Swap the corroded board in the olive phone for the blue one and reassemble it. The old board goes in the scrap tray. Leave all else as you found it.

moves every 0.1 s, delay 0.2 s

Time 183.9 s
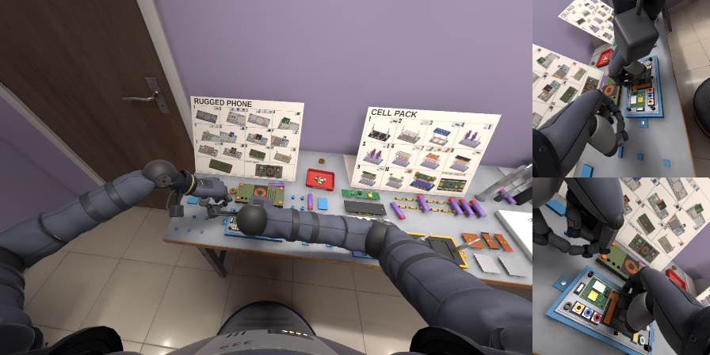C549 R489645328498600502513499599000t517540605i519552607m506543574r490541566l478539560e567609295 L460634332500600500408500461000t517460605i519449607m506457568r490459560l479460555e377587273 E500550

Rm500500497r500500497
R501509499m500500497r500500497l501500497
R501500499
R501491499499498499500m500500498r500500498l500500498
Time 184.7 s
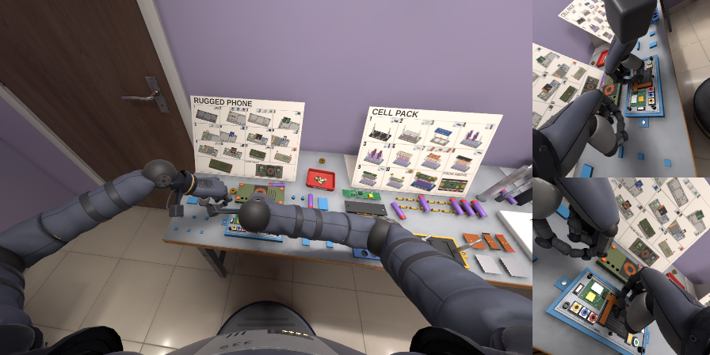C550 R490642328499600500508500600000t517540606i519552607m506543568r490540560l479539554e568608295 L460634331500600500408500461000t517460605i519449607m506457568r490459560l479460555e377587273 E500550

R501492511499482502500t500488500m500500505r500501504l500500503e520486505 Li500502499
R501494512498482502500r500500502
R502495512498481502500r500500501
R502497512499481502500
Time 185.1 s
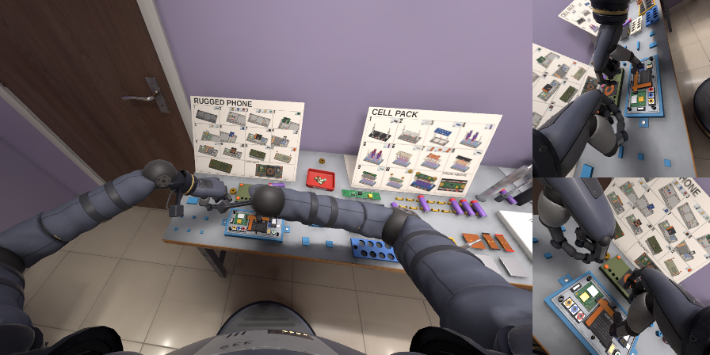C550 R490636332497600497479502598031t515515609i515580610m506543573r490540565l479539559e576602298 L460634331500600500408500461000t517460606i519449607m506457568r490459560l479460555e377587273 E500550

R502498512499482502500
R502499512499482502500
R502499512499482502500
R501500511499482502500
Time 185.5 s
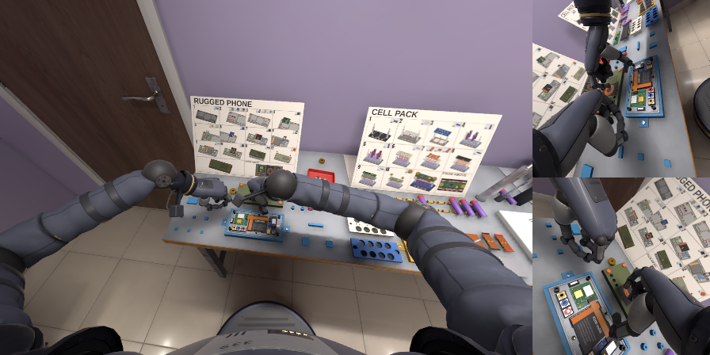C550 R491635337496600494453503588033t516514609i515580610m506543575r490540566l479539559e582597299 L460634332500600500408500461000t517460606i519449607m506457568r490459560l479460555e377587273 E500550

R501500511499482502500
R502500511498482502500
R502500512498482502500
R502501512499482502500
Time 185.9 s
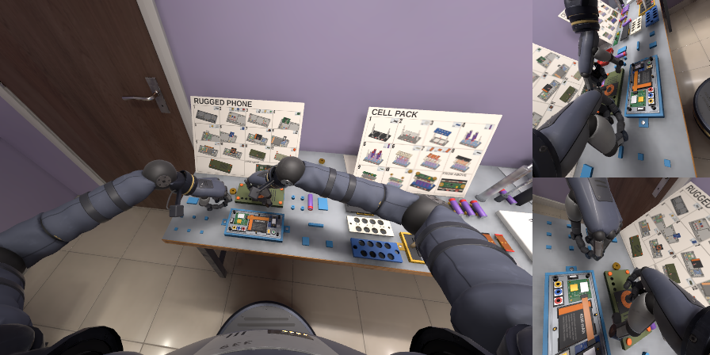C550 R491635341496600492434503575033t516514609i515580610m506543575r490540566l479539559e586593300 L460634332500600500408500461000t517460606i519449607m506457568r490459560l479460555e377587273 E500550

R501502512499482502500
R501502512499482502500e494491508
R501503512499481502500
R502505512499481501500
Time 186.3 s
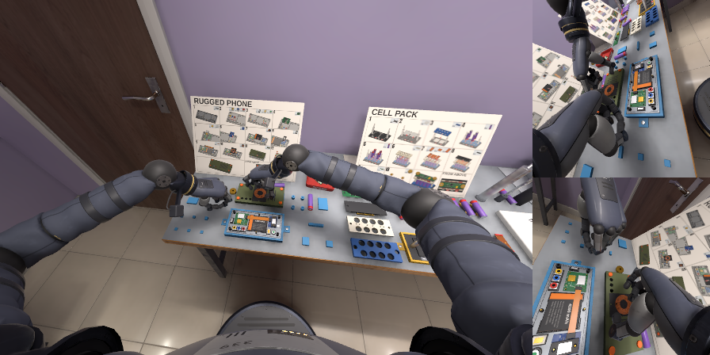C550 R492635347495599488414502552033t516514609i515580610m506543575r490540566l479539559e586589303 L460634332500600500408500461000t517460606i519449607m506457568r490459560l479460555e377587273 E500550

R502507512499482501500
R501509511499482502500 Li500501499
R500511508499485502500
R500511504500488501500
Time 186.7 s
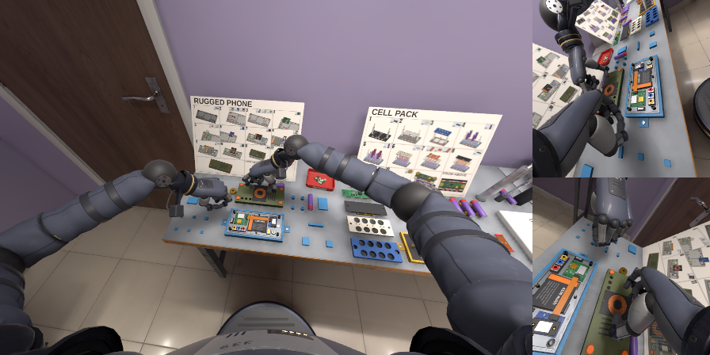C550 R493637351497599485405502530033t516514609i515580610m506543575r490540566l479539559e581588306 L460634332500600500408500461000t517460606i519449607m506457568r490459560l479460555e377587273 E500550

R500507501500493501500
hold
hold
hold
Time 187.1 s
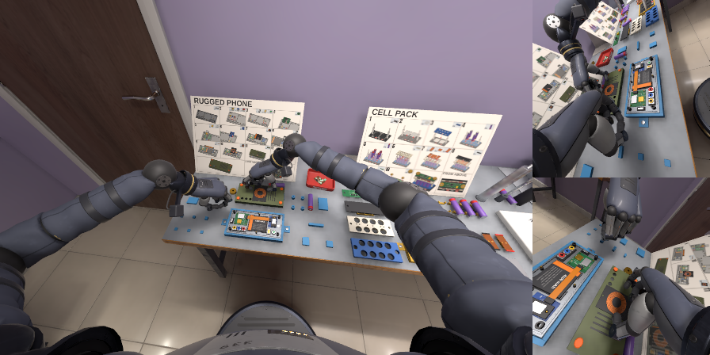C550 R493641353497599484401499512033t516514609i515580610m506543575r490540566l479539559e575589307 L460634332500600500408500461000t517460605i519449607m506457568r490459560l479460555e377587273 E500550

hold
R500505500501500499500
R500509500
R500510499500500499500
R500508500
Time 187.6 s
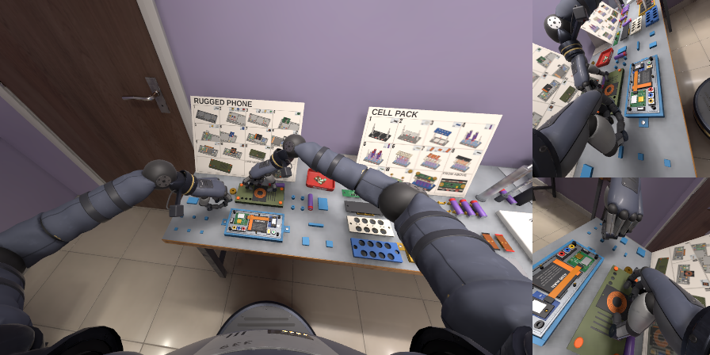C550 R493642354498599484401500512033t516514609i515580610m506543575r490540566l479539559e575589307 L460634332500600500408500461000t517460605i519449607m506457568r490459560l479460555e377587273 E500550

R500506500
R500504500
Rt499500500
hold
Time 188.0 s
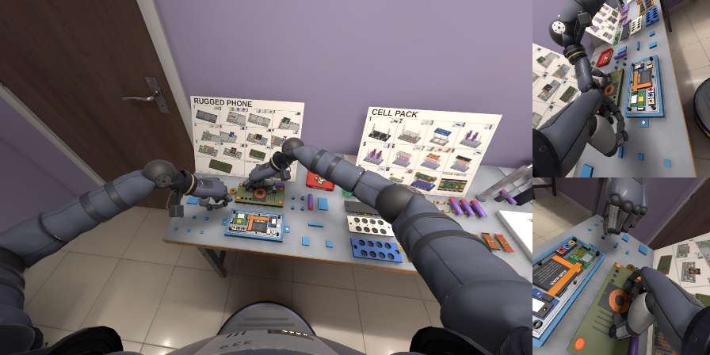C550 R493645354498599484401500512033t516514609i515580610m506543575r490540566l479539559e574591306 L460634332500600500408500461000t517460605i519449607m506457568r490459560l479460555e377587273 E500550

Rt500504498i501496498
Rt501506498
Ri501496498
Ri499501500
Ri500498500m500500499 Li501502499
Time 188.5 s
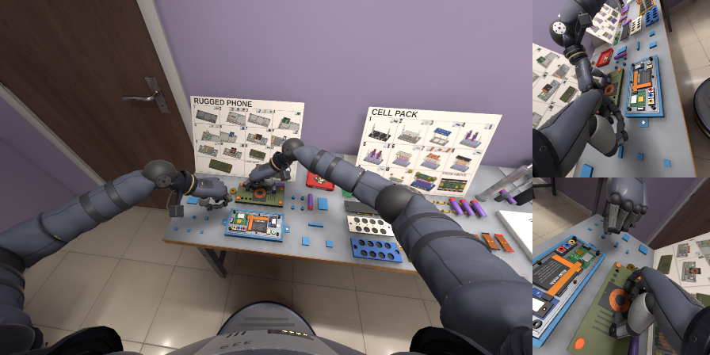C550 R493645354498599484401500512029t516516607i516577608m506543575r490540566l479539559e574591306 L460634332500600500408500461000t517460605i519449607m506457568r490459560l479460555e377587273 E500550

Rt500505499i501495499m500500497r500500497l500500497
Ri501495499
Ri501495498m500500497r500500497l501500497 Li500502499
Rm500500497r500500497l501501498
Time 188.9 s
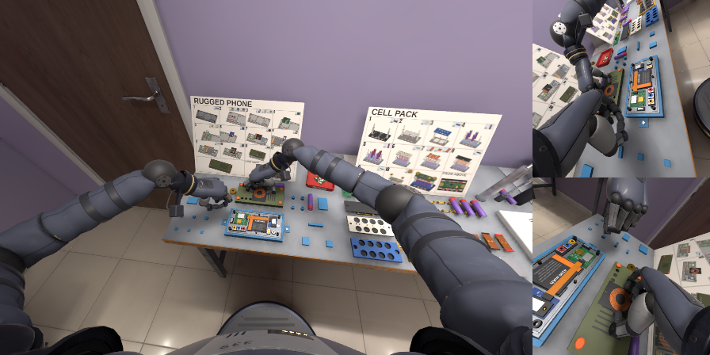C550 R493646354498599484401500512029t516517607i516578608m506543573r490540565l479540559e574591306 L460634332500600500408500461000t517460605i520449607m506457568r490459560l479460555e377587273 E500550

Rm500500497r500500497l501501498
hold
Rm500500497r500500497l500500498
R500498499
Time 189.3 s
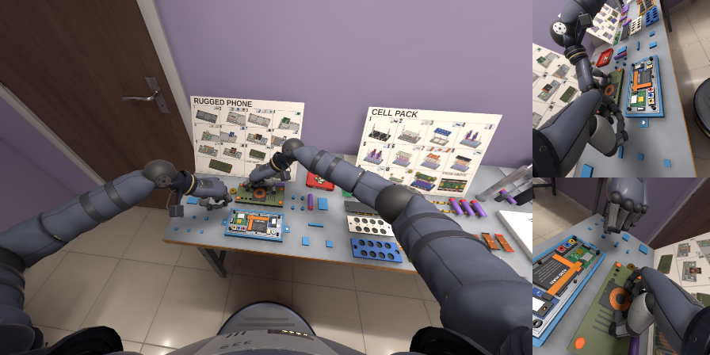C550 R493646354499599484401500512028t517517607i516578608m506543570r490540561l479540555e574591306 L460634332500600500408500461000t517460605i520449607m506457568r490459560l479460555e377587273 E500550

R500495499m500500497r500501497l500500498
R500490500
R500487500m500500497l500501498
R500491500m500501498r499501499
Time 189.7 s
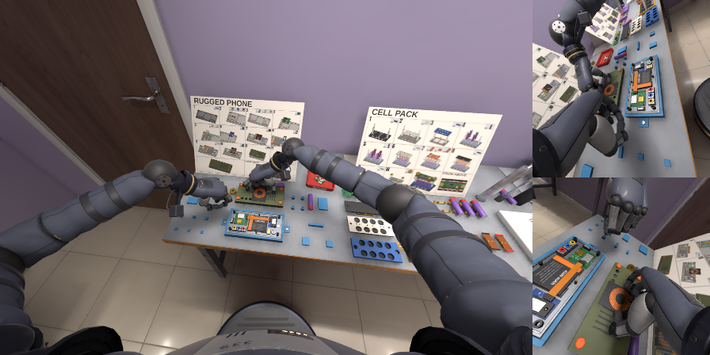C550 R493644353499599484401501512028t517517607i516578608m506544566r491541557l479540552e574591306 L460634332500600500408500461000t517460605i520449607m506457568r490459560l479460555e377587273 E500550

hold
hold
Rm500501499r500502499
R500499500
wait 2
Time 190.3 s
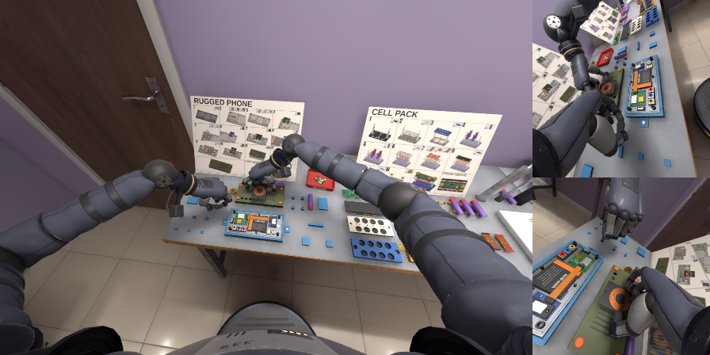C550 R493642353499599484401501512029t517517607i516578608m506545563r490542556l478541551e575589307 L460634332500600500408500461000t517460605i520449607m506457568r490459560l479460555e377587273 E500550

hold
R500494496
R500488491
R500488478
R499492465499500499500e520499494
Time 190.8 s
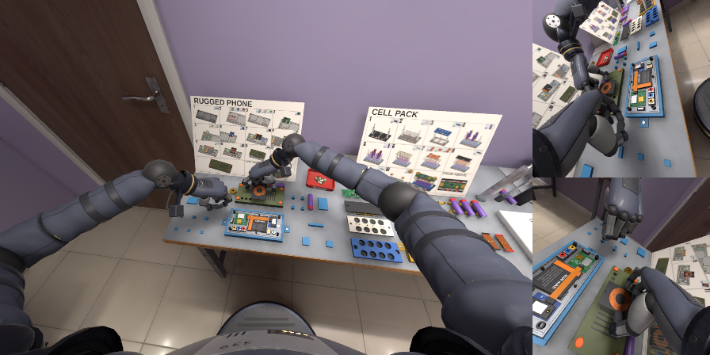C550 R493641353499599484401501512029t517517607i516578608m506545562r490543556l478541551e575589307 L460634331500600500408500461000t517460605i520449607m506457568r490459560l479460555e377587273 E500550

R499497457498500499500e521500492
R499499456
R500502460498500500500
R499504467
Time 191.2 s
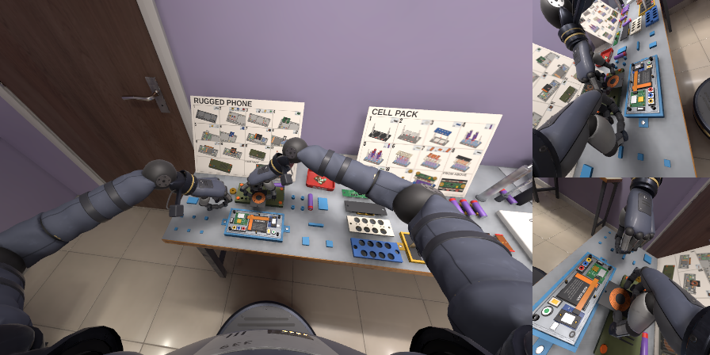C550 R492637340499599484401501512029t517517607i516578608m506545562r490543556l478541551e583588304 L460634332500600500408500461000t517460605i520449607m506457568r490459560l479460555e377587273 E500550

R499506475
R500508482499499499500
R500509491
R500509497499500500500
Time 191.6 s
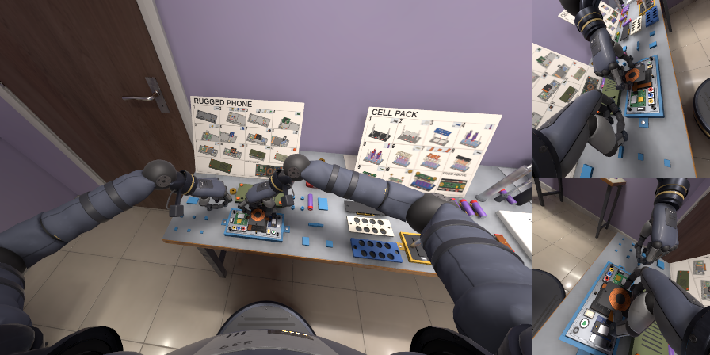C550 R492638325499598482401502513029t517517607i516578608m506545562r490543556l478541551e588591300 L460634332500600500408500461000t517460605i520449607m506457568r490459560l479460555e377587273 E500550

R500506500
hold
hold
hold
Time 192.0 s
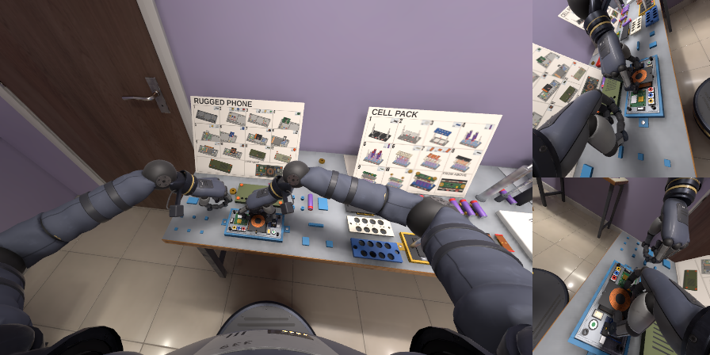C550 R492642323500598481401502512029t517517607i516578608m506545562r490543556l478541551e589593299 L460634332500600500408500461000t517460605i520449607m506457568r490459560l479460555e377587273 E500550

hold
R499501499501500500500
R499503499501500501500
R499503499t499505498
R500503500
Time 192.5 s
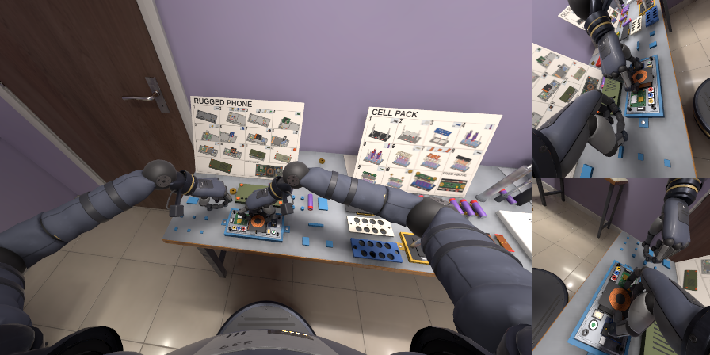C550 R492642323500598482401502512029t517517607i516578608m506545562r490543556l478541551e589593299 L460634332500600500408500461000t517460605i520449607m506457568r490459560l479460555e377587273 E500550

R500502500 Li500501499
R500502500
R500502500
Rt499503499i500495499
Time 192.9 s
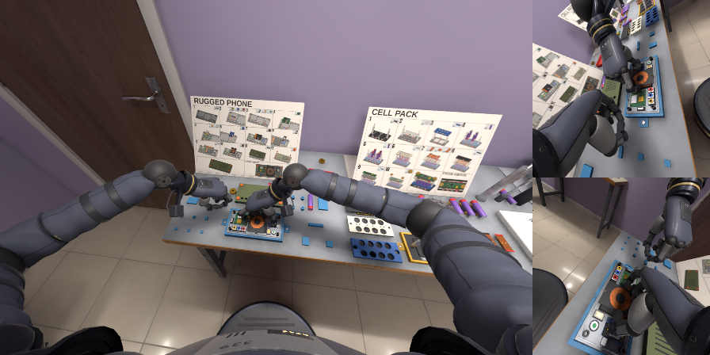C550 R492643323499598482401501512029t516518607i516579608m506545562r490543556l478541551e589594299 L460634332500600500408500461000t517460605i520449607m506457568r490459560l479460555e377587273 E500550

R500502500t500501500i500498500
Rt500499500i500501501
R500501500t500498501i499502504
Rt500497502i500504505
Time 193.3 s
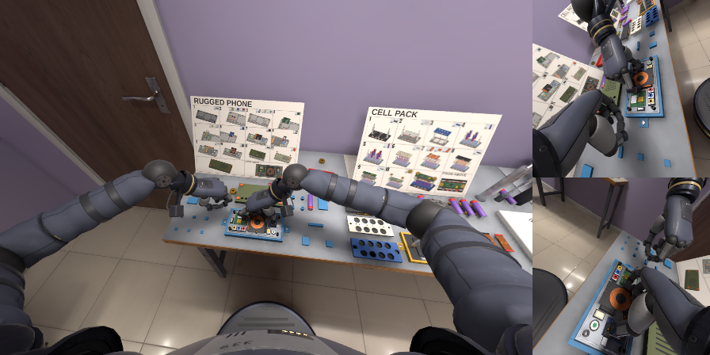C550 R492644323499598482401501512029t516518607i516579608m506545562r490543556l478541551e589594298 L460634332500600500408500461000t517460605i519449607m506457568r490459560l479460555e377587273 E500550

Ri500502503
Rt499497502m500500501r500499501l500500501
Ri500499499m500499502r500499502
Li500502499
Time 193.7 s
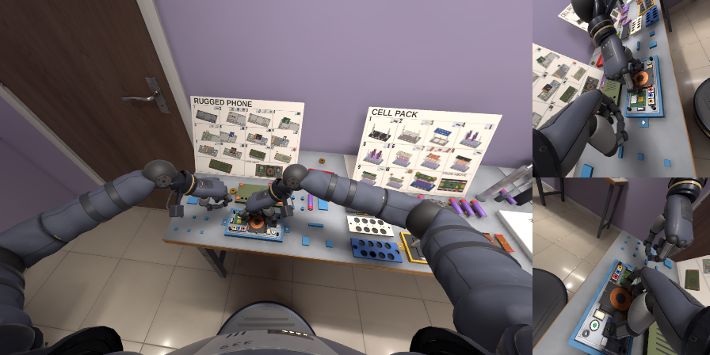C550 R492644323499598482401501512034t516515608i516582612m506545562r490543556l478541551e589594298 L460634332500600500408500461000t517460605i519449607m506457568r490459560l479460555e377587273 E500550

Ri500499499l500499501
Rt500500501
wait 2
R500495500t500499501
R501490500501501500500
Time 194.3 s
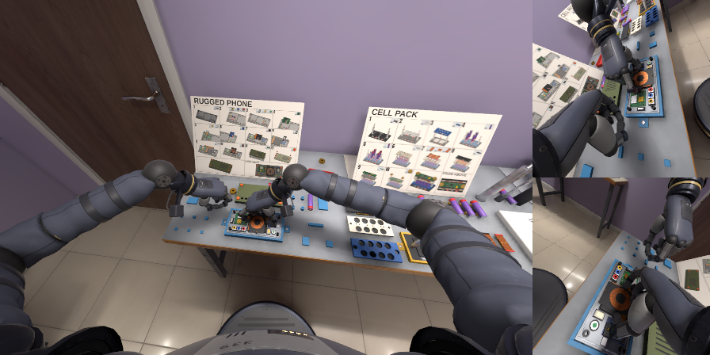C550 R492644323499598482401502512033t515514610i516581611m506544564r490542558l478541552e589594299 L460634332500600500408500461000t517460605i519449607m506457568r490459560l479460555e377587273 E500550

R502488504502507500500m500500503r500500502l501500502
R503489508503514499500t500497503i499504506m500500506r500497503l501499504
R503491510503517498500t500493510i499509514m500500506r500497504
R502492509504517498500t501483513i500518512m500500506r500498503l500500503
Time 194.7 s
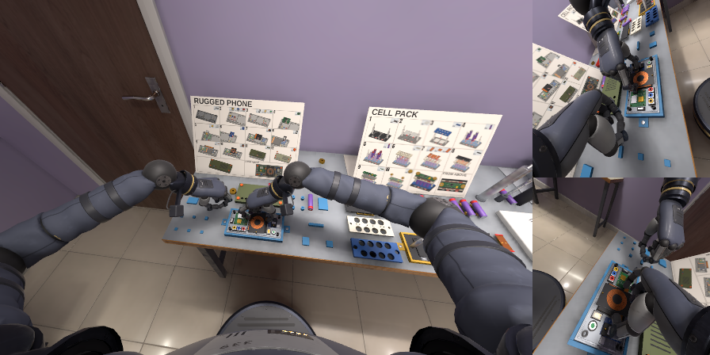C550 R492640324499599484402502519035t515513611i516581611m506544566r490542559l478540554e590593299 L460634332500600500408500461000t517460605i519449607m506457568r490459560l479460555e377587273 E500550

R503494508504517498500t502485509l500500503e505497499
R503494507504517498500t500490503r500500502l500500502e504498499
R502494507504517498500t499496500m500500501r500500502
R502493507504517499500l501500501
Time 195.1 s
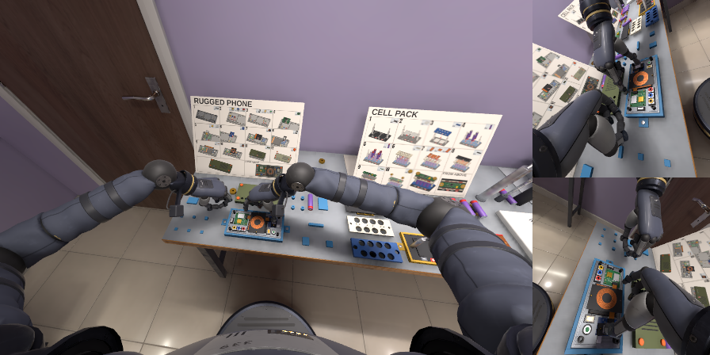C550 R494637328498599490410503543061t517496624i515600625m506544573r490539563l478540558e592591298 L460634332500600500408500461000t517460605i519449607m506457568r490459560l479460555e377587273 E500550

R502493507504518499500t499499500r500501502
R502493508504518498500
R502493508504517498500
R503492509503516498500
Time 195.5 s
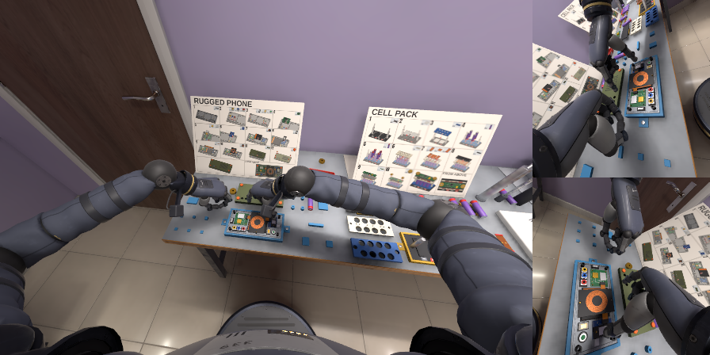C550 R495635331498600495422501563064t515493624i515600625m506544574r490539565l479540559e592592297 L460634332500600500408500461000t517460605i519449607m506457568r490459560l479460555e377587273 E500550

R502494506502510499500
hold
hold
hold
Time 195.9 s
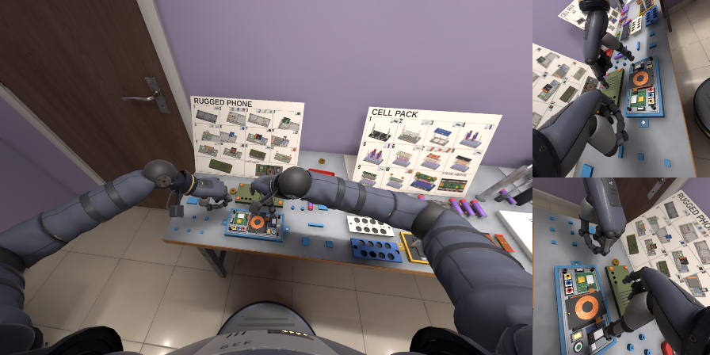C550 R495631335500600500437500578064t515493624i515600625m506544574r490540565l479540559e590594298 L460634332500600500408500461000t517460605i519449607m506457568r490459560l479460555e377587273 E500550

hold
R500502502500507500500
R500503504500515500500
R499504505500518500500
R499504504500518500500e486506502
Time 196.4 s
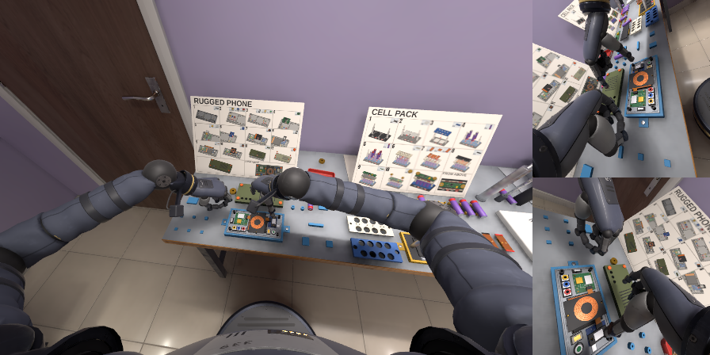C550 R495632335500600500443500582064t515493624i515600625m506544574r490540565l479540559e589595298 L460634332500600500408500461000t517460605i519449607m506457568r490459560l479460555e377587273 E500550

R499503504500518499500
R499503505500518499500
R499504505500518500500
R499504504500518500500
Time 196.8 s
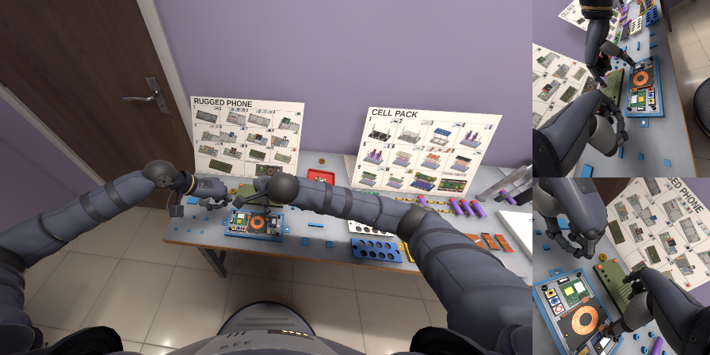C550 R495633337500600500464500593064t515493624i515600625m506544574r490540566l479540559e583598298 L460634332500600500408500461000t517460605i519449607m506457568r490459560l479460555e377587273 E500550

R499503504500517500500
R499503505500518500500
R500503505500518500500
R500504504500516499500
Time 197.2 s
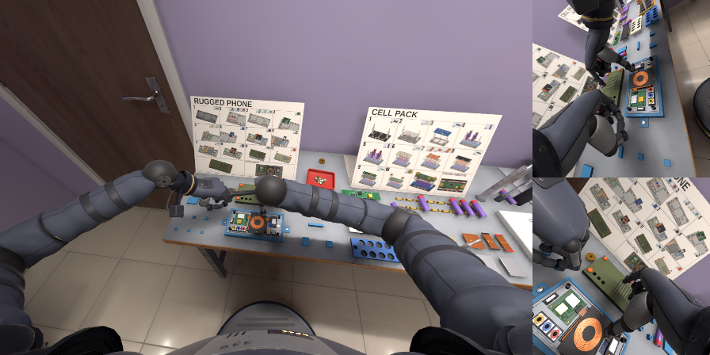C550 R495635339500600500493500600064t515493624i515600625m506544574r490540566l479540559e576601298 L460634332500600500408500461000t517460605i519449607m506457568r490459560l479460555e377587273 E500550

R500506503500510499500
R499509501500504500500e497501500
R500509500
R501505500
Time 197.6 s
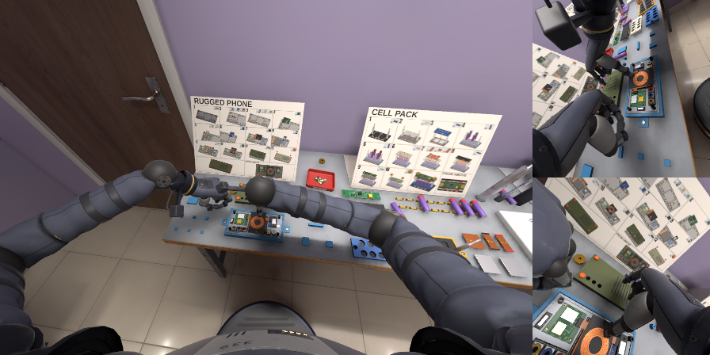C550 R495637341500600499512500599064t515493624i515600625m506544574r490540566l479540559e570604298 L460634332500600500408500461000t517460605i519449607m506457568r490459560l479460555e377587273 E500550

R501504499
R501504499
hold
R501504500
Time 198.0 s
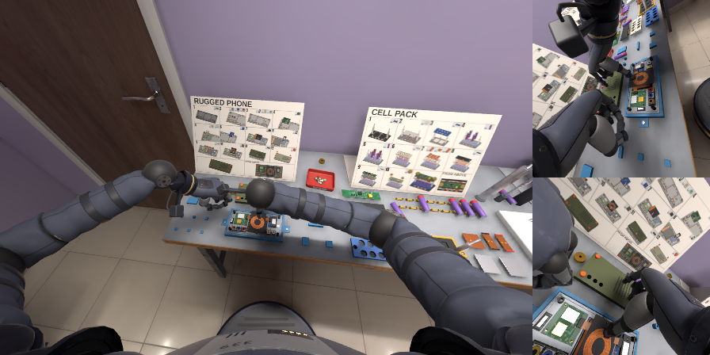C550 R495639341500600500512500599064t515493624i515600625m506544574r490540566l479540559e570604298 L460634332500600500408500461000t517460605i519449607m506457568r490459560l479460555e377587273 E500550

hold
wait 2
R501503499t500502500
Rt500502501
hold
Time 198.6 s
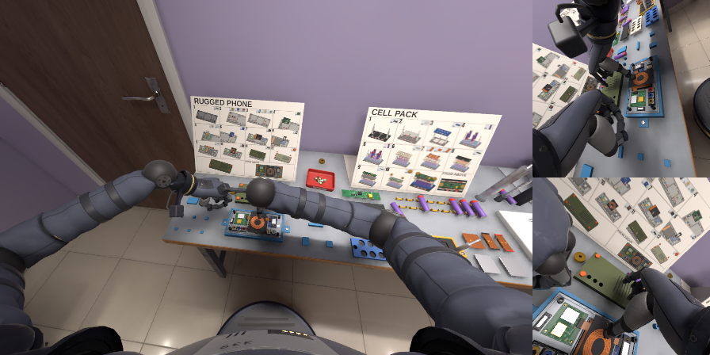C550 R495640341500600499512501599065t515492624i515600625m506544574r490540566l479540559e570604298 L460634332500600500408500461000t517460605i519449607m506457568r490459560l479460555e377587273 E500550

Rt500502501
hold
Rt500502500
R501500499
R501496500t500502500
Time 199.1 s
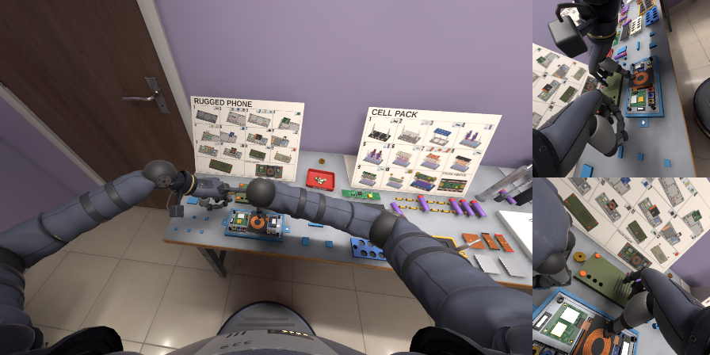C550 R495639341500600499512501599064t515493625i515600625m506544574r490540566l479540559e570604298 L460634332500600500408500461000t517460605i519449607m506457568r490459560l479460555e377587273 E500550

R500491505
R498488510
R496491516501500500500t500499500
R496495520
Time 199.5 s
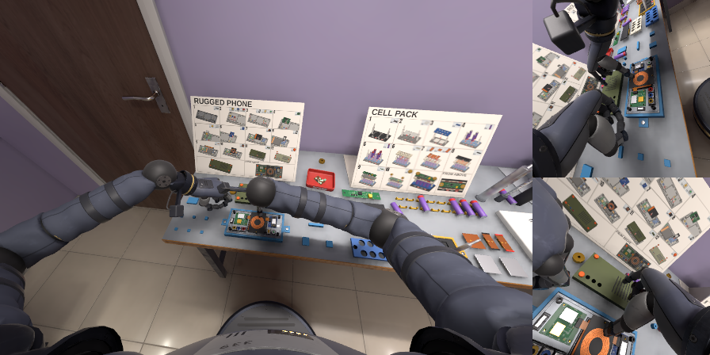C550 R495638341500600499512501599062t515495625i515600625m506544574r490540566l479540559e570604298 L460634332500600500408500461000t517460605i519449607m506457568r490459560l479460555e377587273 E500550

R496499520501500500500
R497501517t500499500
R498502512
R499503508501500500500
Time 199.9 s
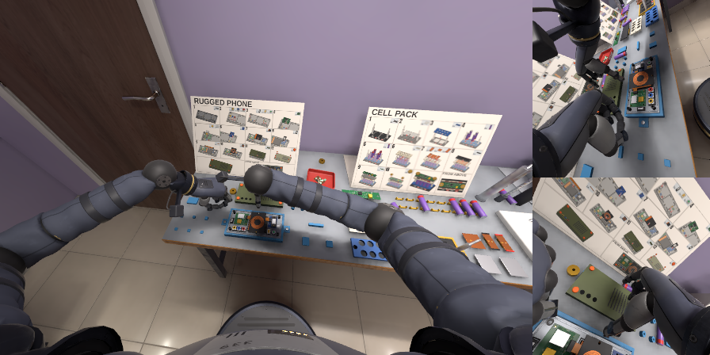C550 R493635349500600500512500599063t515494625i515600625m506544574r490540566l479540559e567601301 L460634332500600500408500461000t517460605i519449607m506457568r490459560l479460555e377587273 E500550

hold
R500501501
hold
hold
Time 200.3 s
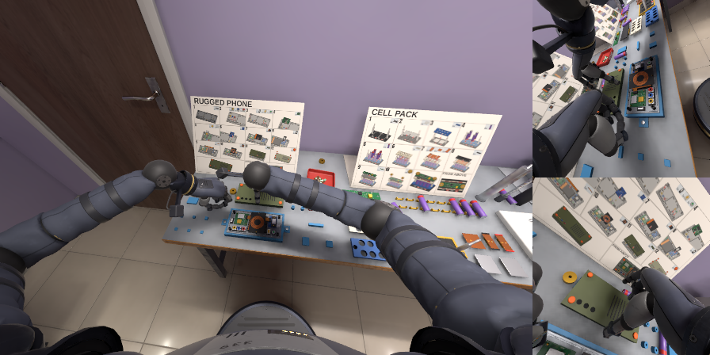C550 R493636353500600501512499599064t515493625i515600625m506544574r490540566l479540559e566601302 L460634332500600500408500461000t517460605i519449607m506457568r490459560l479460555e377587273 E500550

hold
R500500492
R501501484
R501501479e506503497
R501500480
R502500482
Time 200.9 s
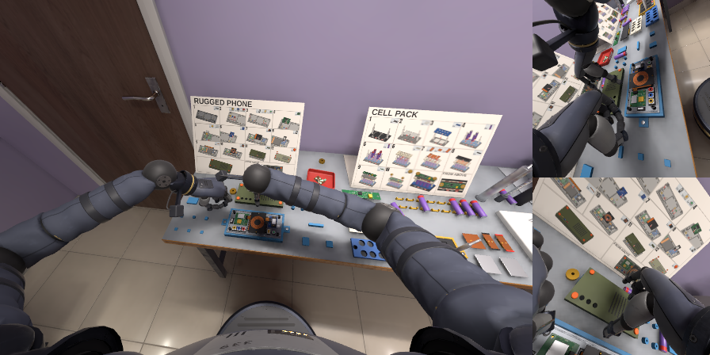C550 R493637350500600501512499599064t515493625i515600625m506544574r490540566l479540559e567602300 L460634331500600500408500461000t517460605i519449607m506457568r490459560l479460555e377587273 E500550

R501501486
R500503491
R500506496
R500506499
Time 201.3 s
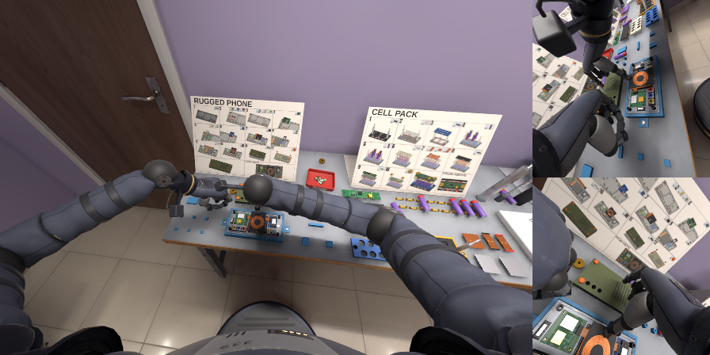C550 R493637342500600501512499599064t515493625i515600625m506544574r490540566l479540559e568603299 L460634332500600500408500461000t517460605i519449607m506457568r490459560l479460555e377587273 E500550

R500505501
R500504500
Rt500501500
R501503500
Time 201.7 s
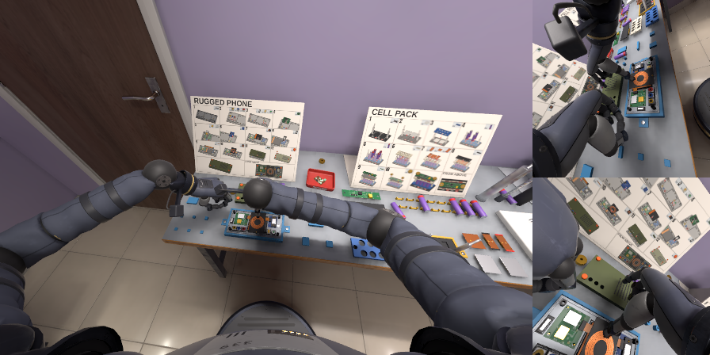C550 R493639341500600501512499599065t515493624i515600625m506544574r490540566l479540559e568604298 L460634332500600500408500461000t517460605i519449607m506457568r490459560l479460555e377587273 E500550

R502503500
hold
R503502499t500502500
hold
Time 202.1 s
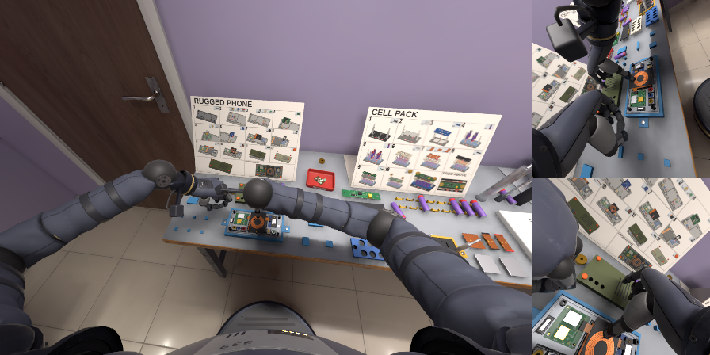C550 R493639342500600501512499599065t515492624i515600625m506544574r490540566l479540559e569604298 L460634332500600500408500461000t517460605i519449607m506457568r490459560l479460555e377587273 E500550

R502502500
hold
hold
Rt499501501
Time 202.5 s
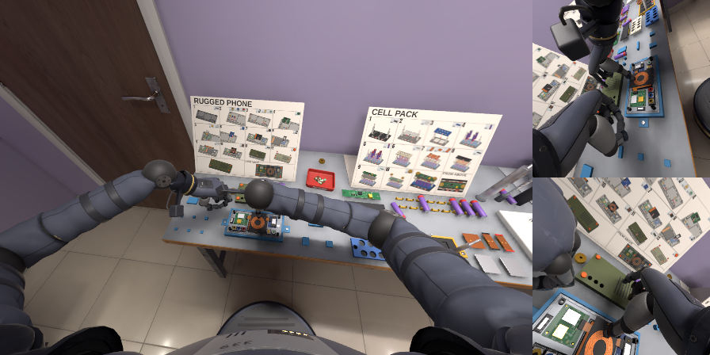C550 R494640341500600501512499599064t516493624i515600625m506544574r490540566l479540559e569605298 L460634332500600500408500461000t517460605i519449607m506457568r490459560l479460555e377587273 E500550

hold
hold
Rt498501500
Rt498501500
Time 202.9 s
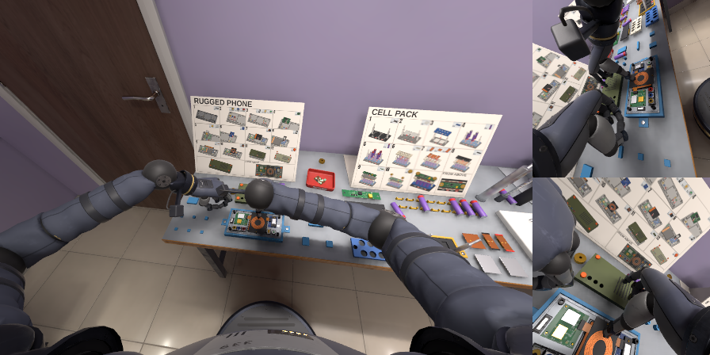C550 R494640341500600501512499599064t516493625i515600625m506544574r490540566l479540559e569605298 L460634332500600500408500461000t517460605i519449607m506457568r490459560l479460555e377587273 E500550

hold
R501500500
R501496500
R500492503t498501500
R499492510501499500500
R498494517t501499500
